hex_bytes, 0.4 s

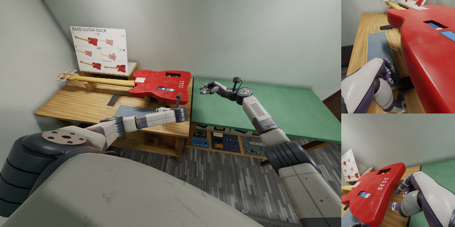R 192 472 532, -91 41 7, 8 0 100, 10, tips 15 29 125, 16 65 125, 6 44 74, -10 40 66, -21 39 59. L -29 622 482, 12 82 55, 98 -3 -17, 29, tips 16 -17 107, 16 -77 107, 6 -43 75, -10 -40 66, -22 -39 60. Base. Head 26 53. Camera 1440, 0 80 60, 100 0 0

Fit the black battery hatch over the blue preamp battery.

800800800800800800E49800800800800800800800800800800800800800800800867802894800800800B32800800800800800800800800800800800800800800800800800800800800
